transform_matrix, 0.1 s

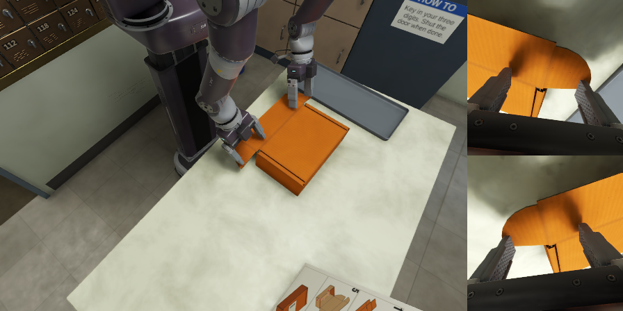R 347 -132 888, 37 24 -90, -3 97 25, 94. L 343 134 888, 38 -21 -90, -2 97 -24, 94. Base. Camera 591 -452 1519, -36 36 -86, 73 69 -1
right matrix: -0.928 -0.032 0.370 0.347 0.064 0.968 0.244 -0.132 -0.366 0.250 -0.896 0.888; gripper: 0.094
left matrix: -0.923 -0.025 0.384 0.343 -0.114 0.971 -0.211 0.134 -0.367 -0.238 -0.899 0.888; gripper: 0.094
base: 0.000 0.000 0.000

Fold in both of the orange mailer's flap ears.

right matrix: -0.931 -0.030 0.364 0.348 0.120 0.917 0.381 -0.129 -0.345 0.398 -0.850 0.879
left matrix: -0.922 -0.023 0.387 0.344 -0.171 0.921 -0.351 0.133 -0.348 -0.390 -0.853 0.879
